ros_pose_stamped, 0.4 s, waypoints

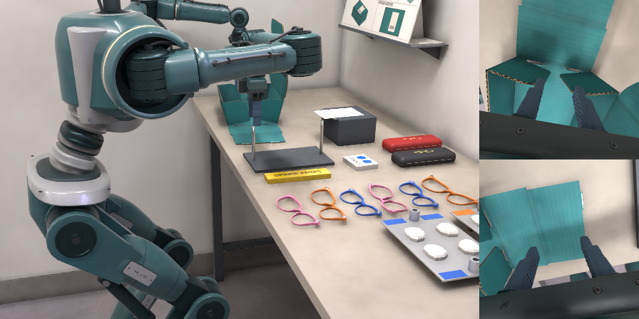R 396 45 64, 3 6 -100, -27 -96 -7, 60. L 511 364 88, 7 -3 -100, 95 -30 7, 41. Base. Camera -207 -1229 484, 37 85 -36, 91 -40 -1
right_pose: {position: {x: 0.3961, y: 0.0447, z: 0.0643}, orientation: {x: -0.990, y: 0.135, z: -0.011, w: 0.033}}
right_gripper: {position: 0.0596}
left_pose: {position: {x: 0.5108, y: 0.3642, z: 0.0882}, orientation: {x: 0.806, y: 0.591, z: 0.019, w: 0.032}}
left_gripper: {position: 0.0414}
base: {forward: 0.0000, left: 0.0000, turn_left: 0.000}

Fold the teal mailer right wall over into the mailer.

right_pose: {position: {x: 0.3937, y: 0.0195, z: 0.0065}, orientation: {x: -0.992, y: 0.125, z: -0.005, w: 0.037}}
left_pose: {position: {x: 0.5086, y: 0.3694, z: 0.0635}, orientation: {x: 0.805, y: 0.593, z: 0.009, w: 0.018}}
left_gripper: {position: 0.0452}
base: {forward: 0.0000, left: -0.0001, turn_left: 0.000}
